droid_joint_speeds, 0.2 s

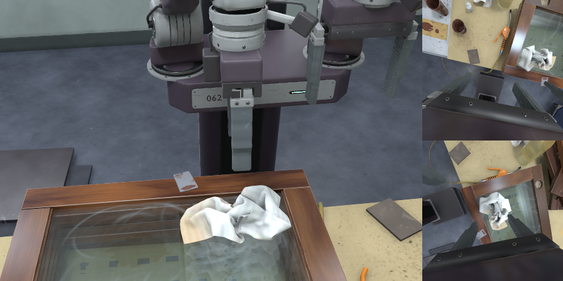R joints -7 38 42 0 92 -77, 536 -127 238, 13 1 -99, 99 -9 13, 80. L joints -18 39 32 0 109 18, 472 52 270, 0 0 -100, 0 -100 0, 110. Torso joints 551. Camera 1038 -222 638, -79 9 -61, 12 99 -1

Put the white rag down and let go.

done
